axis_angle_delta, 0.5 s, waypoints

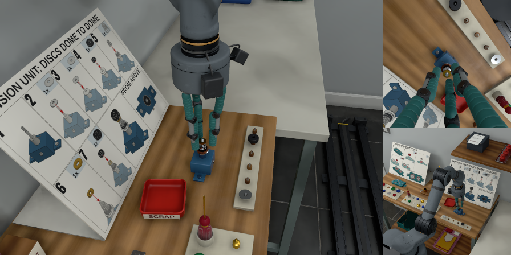R 610 -47 81, 0 0 -100, -100 0 0, 27. Camera 494 448 529, 21 -74 -63, -97 -23 -4

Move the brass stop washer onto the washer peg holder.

position: 0.0 0.0 0.0; rotation: -0.02 -0.49 0.87 0.5; gripper: 1.0
